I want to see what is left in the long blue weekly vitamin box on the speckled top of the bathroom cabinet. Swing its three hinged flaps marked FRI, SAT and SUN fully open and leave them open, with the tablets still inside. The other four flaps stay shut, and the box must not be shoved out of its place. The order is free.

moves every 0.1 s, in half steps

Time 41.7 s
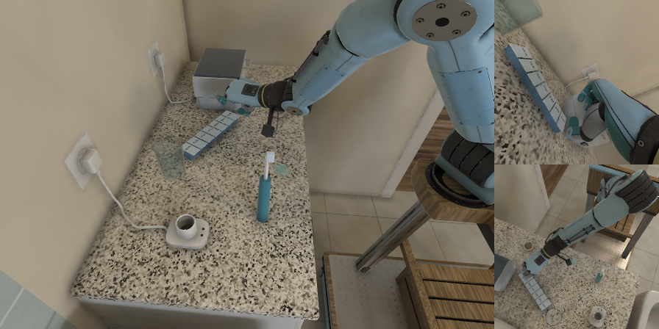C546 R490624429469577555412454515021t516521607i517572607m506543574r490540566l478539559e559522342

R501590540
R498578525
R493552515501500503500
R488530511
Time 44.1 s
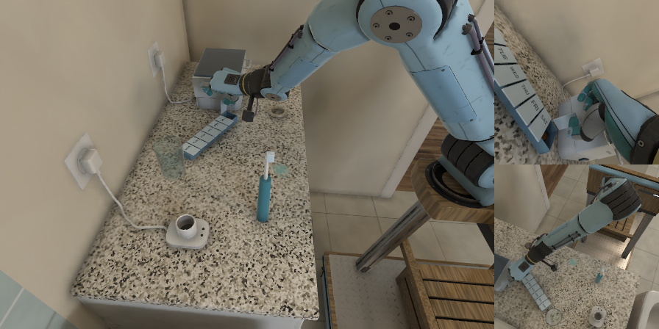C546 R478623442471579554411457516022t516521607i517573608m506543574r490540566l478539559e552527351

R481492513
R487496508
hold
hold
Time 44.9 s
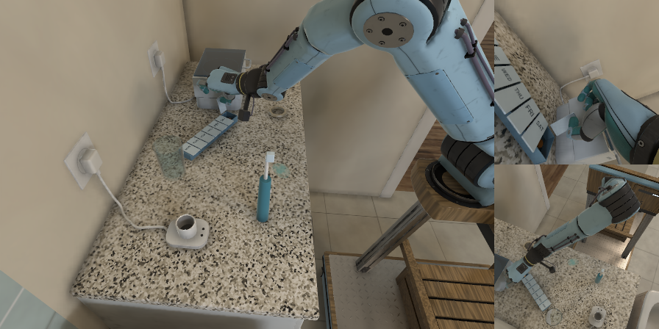C546 R477622442470578555412455516022t516521607i517573608m506543574r490540566l478539559e550528352

R549502430499500502500
R551518428
R544544432501500503500
R533562444e475540448
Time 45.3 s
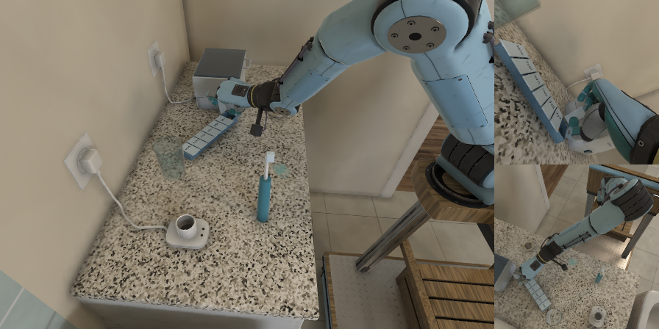C546 R484626430469578555412454515022t516521607i517573608m506543574r490540566l478539559e554527343

R518572464
R505566485
R493548502
R486528510
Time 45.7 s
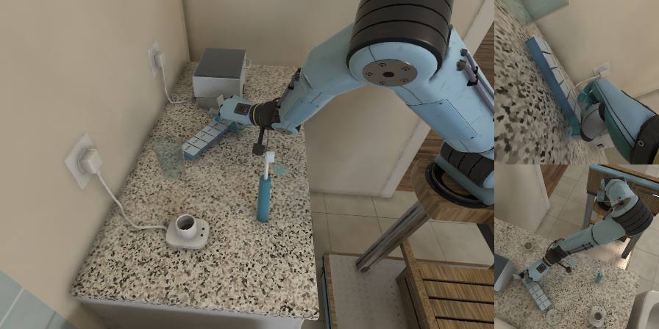C546 R485637427469577555413454515022t516521607i517573608m506543574r490540566l478539559e547535339

R485512512
R489504507
R492506504496500494500
R496510501491500489500
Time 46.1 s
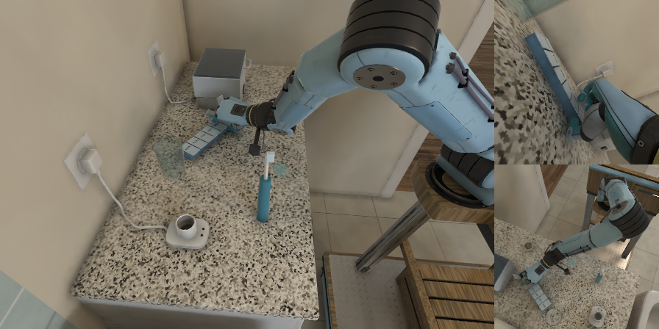C546 R483638428470578554412456516022t516521607i517573607m506543574r490540566l478539559e545537340

R499508502489500482500
R500506500486500479500t501500500
R500502500484500473500
R500502500480500470500i500499502
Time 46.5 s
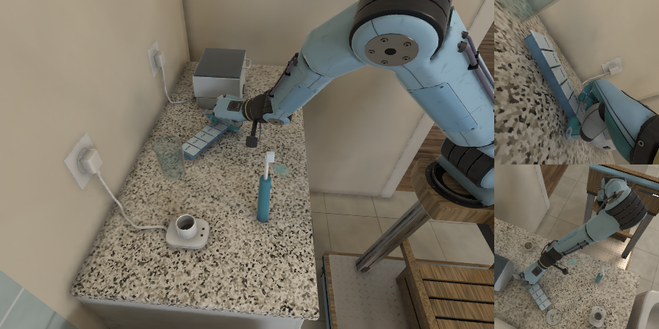C546 R483638429479586547408467519022t517521607i517573606m506543574r490540566l478539559e548532345

R500500500479500468500i500499503
R500498500482500471500
R497484503492500485500
R492470506504500501500i499500504
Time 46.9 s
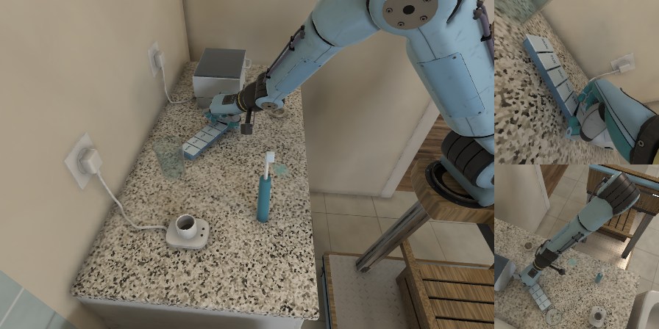C546 R483637429490591540404480521022t517521607i517572608m506543574r490540566l478539559e555524354

R489454509513500517500
R486442510517500525500i500501500
R483442513520500528500i500500498
R475446517518500527500
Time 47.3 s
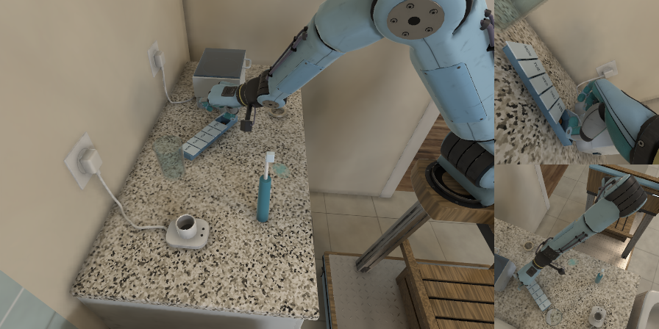C546 R479628431479585548408466519022t517521607i516573608m506543574r490540566l478539559e555525349

R468456521516500522500e480524472
R467466523511500516500e478524484
R470478522509500511500
R475486519506500508500
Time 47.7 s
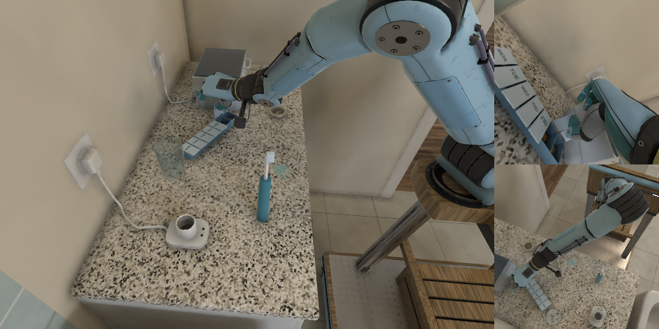C546 R473623435471579554411457516022t517521607i517572608m506543574r490540566l478539559e551528345

R481492513
R487494508
hold
R499498502
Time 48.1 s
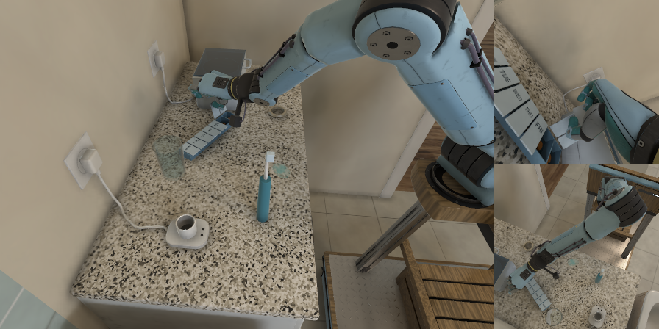C546 R471622436470578554412455516022t517521607i517572608m506543574r490540566l478539559e550530346

hold
hold
R518494477
R537494453502498501500
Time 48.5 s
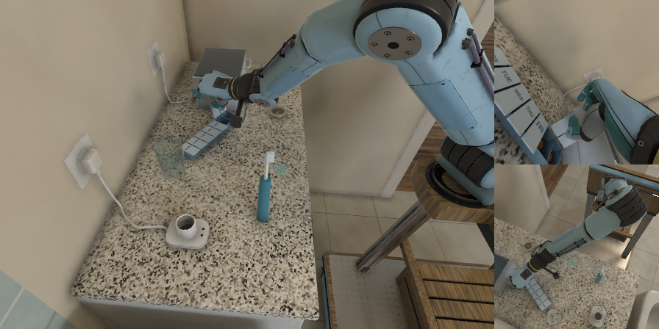C546 R472622435470578555412455516022t517521607i517572608m506543574r490540566l478539559e550530346

R550502432
R553520429501498503500
R545544435501500503500
R533562444
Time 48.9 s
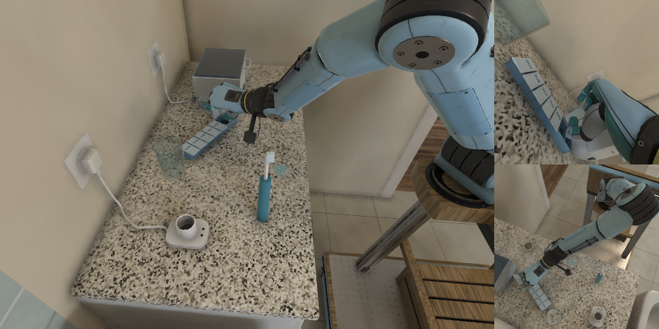C546 R480626424469577555412454515022t517521607i517572608m506543574r490540566l478539559e553529337

R516570463
R505566485
R493548502
R487530508
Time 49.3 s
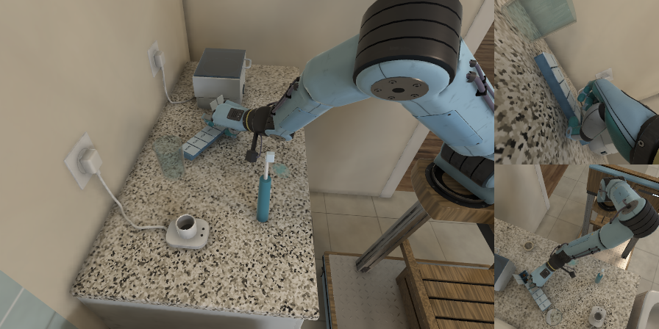C546 R480637421469577555412454515022t517521607i517572608m506543574r490540566l478539559e547537333

R484512510
R489504509
R494506506496500494500
R497510503491500489500
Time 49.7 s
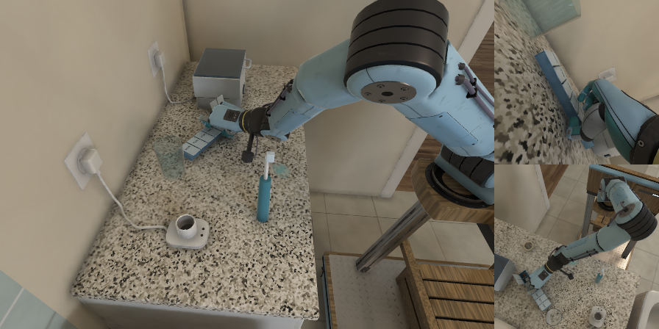C546 R478638422470578554412456515022t516521607i517572608m506543574r490540566l478539559e545539334

R499508502489500484500
R500506500486500479500
R501504498484500473500
R501502498480500470500i500500502
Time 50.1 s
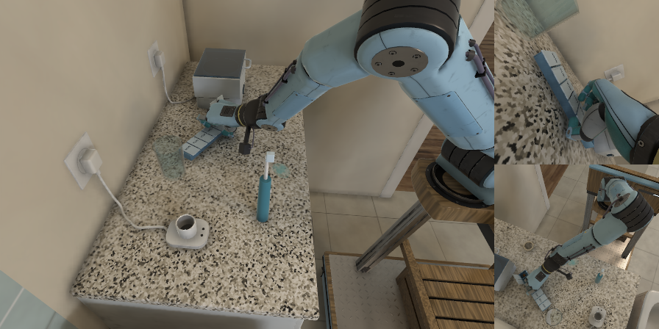C546 R478638422479586547408467519022t517521607i517573606m506543574r490540566l478539559e549533340

R501502498481498468500i500500503
R498498499483498469500
R495486503493498483500
R492470506504500501500i499500504
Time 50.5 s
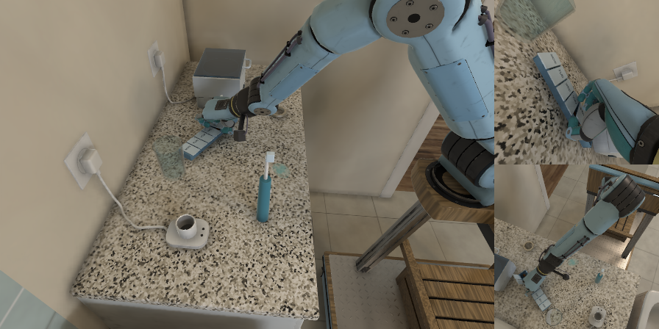C546 R478637422490591540404481520022t517521607i517572608m506543574r490540566l478539559e554525350

R489454509513500517500
R486442510517500525500i500500501e497514444
R480442515518500527500i500500499e493520445
R473446516518500527500i500500498
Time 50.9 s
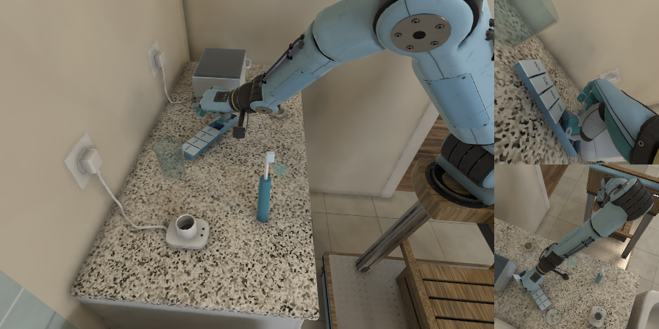C546 R475628425479585548407467518022t517521607i516573609m506543574r490540566l478539559e554526343

R470456522515500524500
R467466523511500518500i500500499
R470478522509500511500
R473486516506500508500
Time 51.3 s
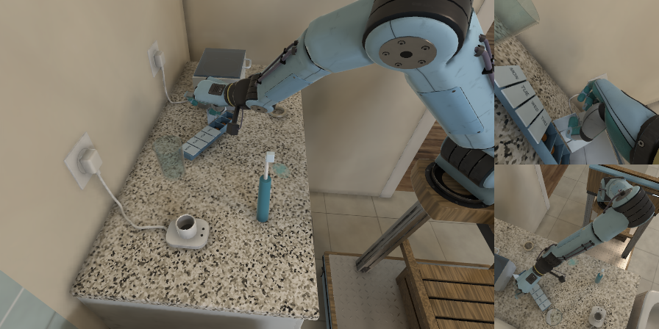C546 R469623428471579554411457515022t517521607i517573608m506543574r490540566l478539559e551530340

R483492513
R489496509
R494496504
R499498502
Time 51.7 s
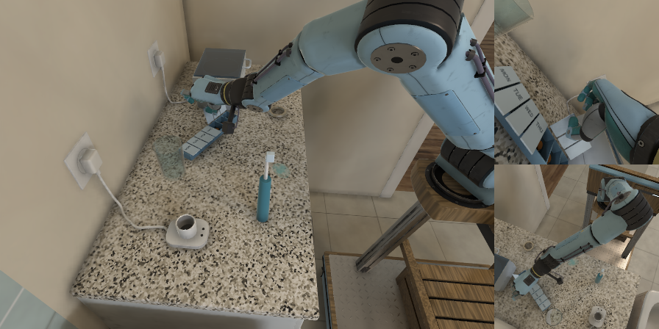C546 R467622430470578554412455515022t517521607i517573608m506543574r490540566l478539559e549532341

hold
hold
hold
R513482492
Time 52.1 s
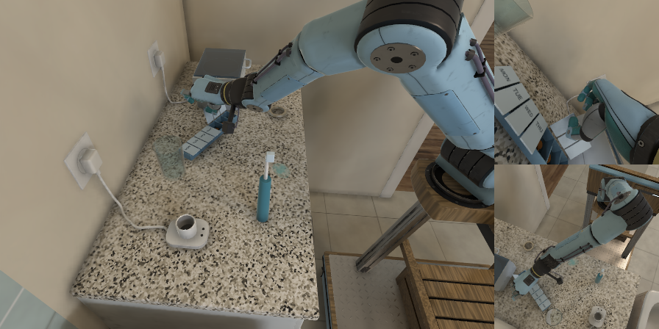C546 R467622430470578554412455515022t517521607i517573608m506543574r490540566l478539559e549532341

R525464483t499498500i500502500
R544436470t499495500i500505500
R557416462t498492504i498508504
R564400458t499490509i499508508
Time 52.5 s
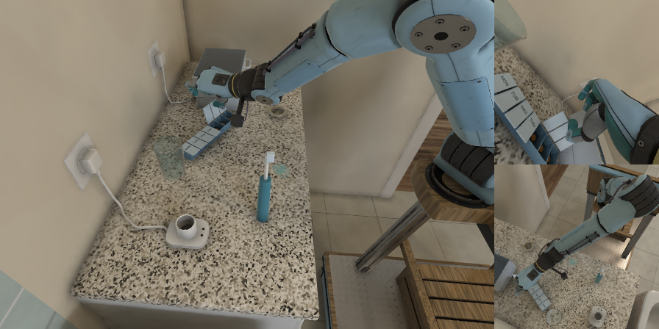C546 R473612425469578554412455515031t516515609i516579610m506543574r490540566l478539559e558524338

R561394461t499489513i499511513
R553398467501500498500t500490513i500508513
R543412472t500489509i500509509
R529440482t503489505i500509505
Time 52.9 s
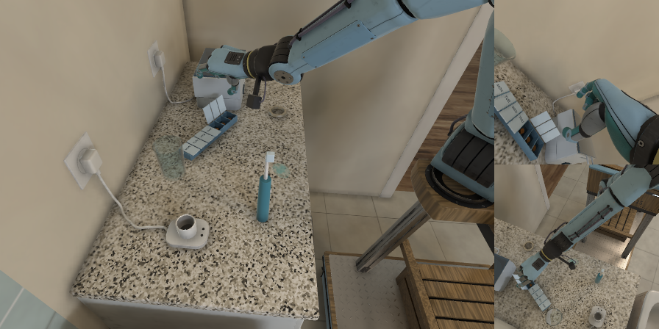C546 R482596420470578555412456515051t515501624i515591625m506543574r490540566l478539559e576512336

Rt501489502i500511501
Rt501491500i500512499
Rt498492498
hold
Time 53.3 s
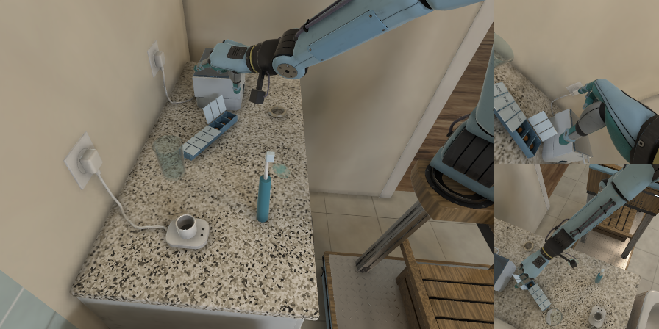C546 R483594419470578555411456515069t516490624i515604624m506543574r490540566l478539559e580510336

hold
Ri500501500
hold
hold
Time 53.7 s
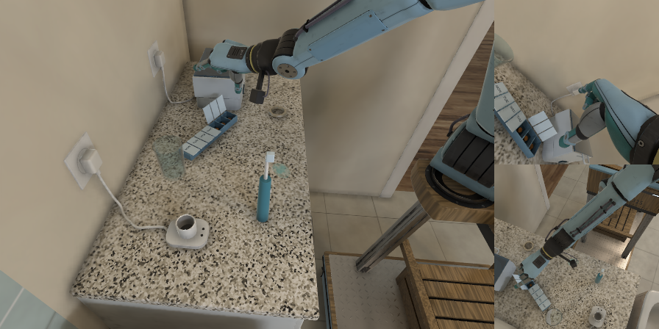C546 R483594419470578555412456515071t515488623i515605624m506543574r490540566l478539559e580510336

hold
hold
hold
hold
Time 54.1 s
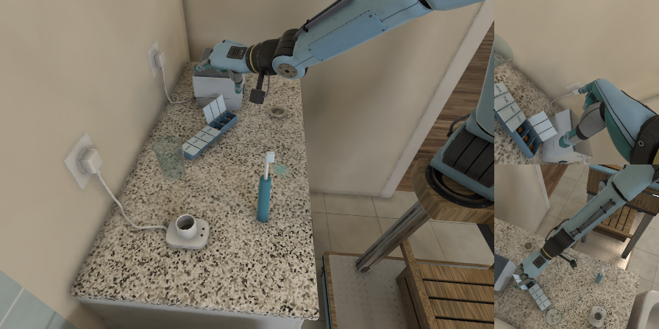C546 R483594419470578555412456515071t515488623i515605624m506543574r490540566l478539559e580510336

hold
hold
hold
hold
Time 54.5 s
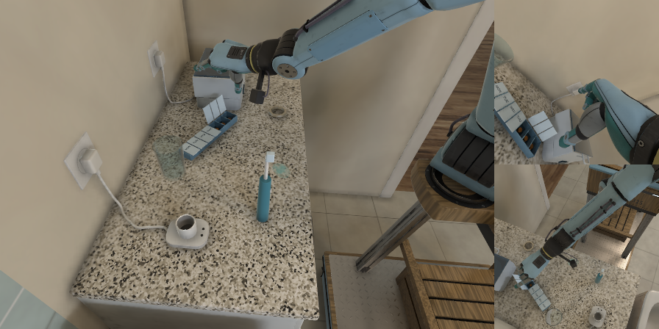C546 R483594419470578555412456515071t515488623i515605624m506543574r490540566l478539559e580510336

hold
hold
hold
hold
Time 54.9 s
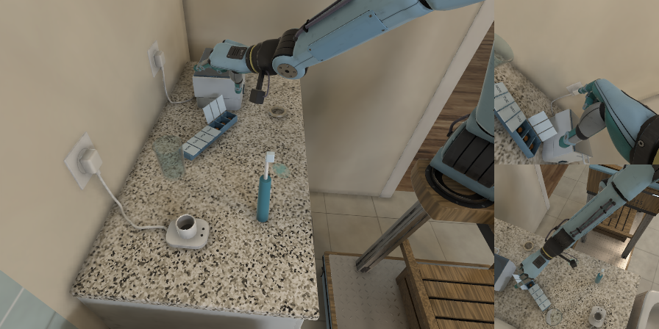C546 R483594419470578555412456515071t515488623i515605624m506543574r490540566l478539559e580510336

hold
hold
hold
hold
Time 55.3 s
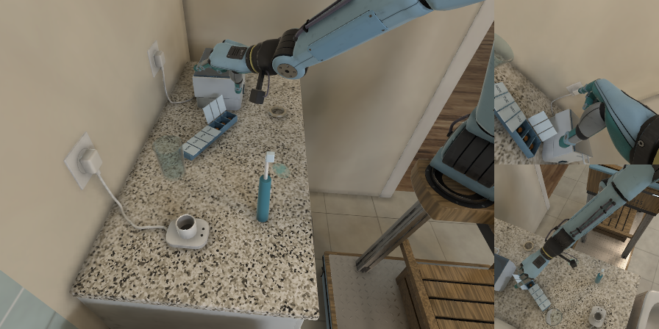C546 R483594419470578555412456515071t515488623i515605624m506543574r490540566l478539559e580510336

hold
hold
hold
hold
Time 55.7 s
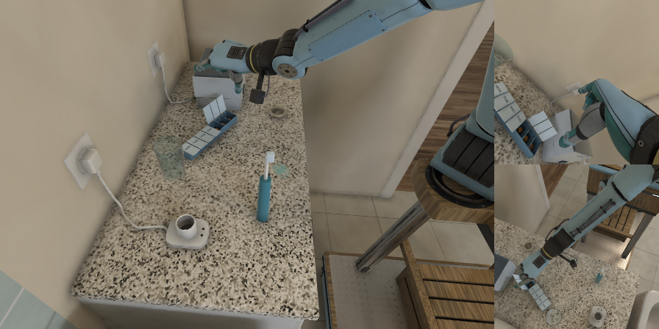C546 R483594419470578555412456515071t515488623i515605624m506543574r490540566l478539559e580510336

done
